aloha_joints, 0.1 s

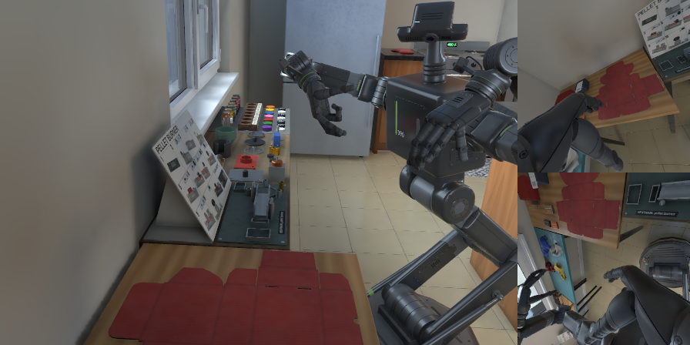R joints 112 35 -86 107 -38 52 -69, 360 79 351, -53 85 3, 27 20 -94, 96, tips 15 -12 123, 23 106 124, 6 106 125, -10 40 66, -21 39 60. L joints -43 84 100 121 96 -101 25, 327 428 333, 0 0 -100, -100 0 0, 96, tips 15 12 123, 21 -106 124, 4 -106 125, -13 -107 122, -28 -104 102. Torso joints 200. Base. Camera 922 1155 630, -27 -89 -36, -96 28 2
[-0.744, 1.468, 1.742, 2.106, 1.679, -1.757, 0.442, 1.00, 0.015, 0.012, 0.123, 0.021, -0.106, 0.124, 0.004, -0.106, 0.125, -0.013, -0.107, 0.122, -0.028, -0.104, 0.102, 1.958, 0.618, -1.507, 1.875, -0.658, 0.914, -1.209, 1.00, 0.015, -0.012, 0.123, 0.023, 0.106, 0.124, 0.006, 0.106, 0.125, -0.010, 0.040, 0.066, -0.021, 0.039, 0.060, 0.200, 0.000, 0.000, 0.000]

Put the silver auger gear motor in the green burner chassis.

[-0.745, 1.467, 1.742, 2.106, 1.678, -1.756, 0.442, 1.00, 0.015, 0.012, 0.123, 0.021, -0.106, 0.124, 0.004, -0.106, 0.125, -0.013, -0.107, 0.122, -0.028, -0.104, 0.102, 1.880, 0.762, -1.520, 1.916, -0.370, 0.698, -1.120, 1.00, 0.015, -0.012, 0.123, 0.023, 0.106, 0.124, 0.005, 0.106, 0.125, -0.010, 0.040, 0.067, -0.021, 0.039, 0.060, 0.201, 0.000, 0.000, 0.000]
